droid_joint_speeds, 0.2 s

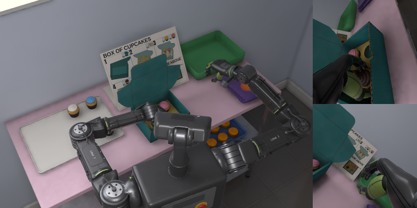R joints 30 85 -11 110 86 -47 6, 503 -386 207, 40 13 -91, 87 27 42, 22, tips 15 28 125, 24 65 125, 6 65 126, -10 40 66, -21 39 59. L joints 87 11 -91 101 54 -71 40, 460 -93 43, 17 18 -97, -62 78 4, 49, tips 15 -13 124, 25 -78 125, 6 -77 125, -10 -41 62, -21 -40 56. Torso joints 365. Base. Camera -599 313 1422, 63 -24 -74, -37 -93 -1

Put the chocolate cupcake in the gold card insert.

[0.00, 0.00, 0.00, 0.00, 0.00, 0.00, 0.00, 0.77, 0.000, 0.000, 0.000, 0.000, 0.000, 0.000, 0.000, 0.000, 0.000, 0.000, 0.000, 0.000, 0.000, 0.000, 0.000, 0.00, 0.01, 0.00, 0.01, 0.00, 0.00, 0.00, 0.49, 0.000, 0.019, 0.001, 0.000, -0.014, 0.001, 0.000, -0.013, 0.000, 0.000, 0.000, 0.000, 0.000, 0.000, 0.000, 0.000, 0.000, 0.000, 0.00]
